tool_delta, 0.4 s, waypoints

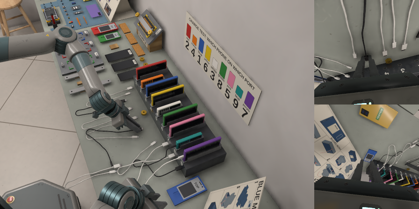R 6 912 383, 41 85 33, -62 0 78, 25. L -95 1105 818, 53 84 9, -17 0 99, 15. Base. Camera 1122, 0 75 66, 100 0 0

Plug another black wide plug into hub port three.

R500500500 L483524470496500494485 B500500500
